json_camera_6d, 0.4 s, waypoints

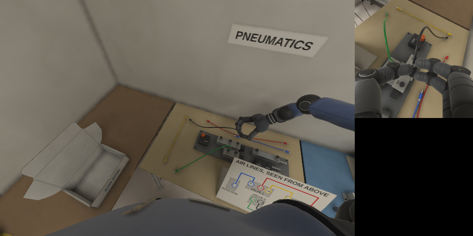R 378 82 860, -66 41 63, -4 -86 52, 4, tips 0 -15 158, 15 11 159, -15 11 160. Base. Camera 924, -1 -60 -80
{"arm": {"position": [0.378, 0.082, 0.860], "rotation": [-0.751, -0.315, -0.581, -0.040, -0.855, 0.516], "gripper": 0.004, "thumb": [0.000, -0.015, 0.158], "index": [0.015, 0.011, 0.159], "middle": [-0.015, 0.011, 0.160]}, "base": [0.000, 0.000, 0.000]}

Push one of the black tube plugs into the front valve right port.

{"arm": {"position": [0.384, 0.132, 0.835], "rotation": [-0.414, -0.362, -0.835, -0.247, -0.838, 0.487], "gripper": 0.000, "thumb": [0.000, 0.001, 0.148], "index": [0.015, 0.000, 0.152], "middle": [-0.015, -0.003, 0.153]}, "base": [0.000, 0.000, 0.000]}
